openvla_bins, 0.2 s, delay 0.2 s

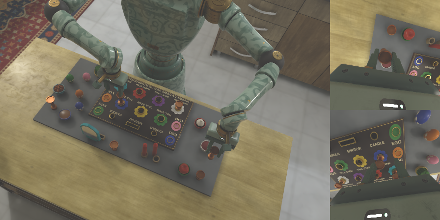R -215 -79 1157, -10 52 85, -92 -37 12, 50. L 189 161 1058, -20 70 68, -92 -37 11, 34. Base. Camera 1096, 9 -51 -86

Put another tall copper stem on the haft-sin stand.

93 130 123 119 125 129 116 100 105 139 128 128 128 72 128 128 128
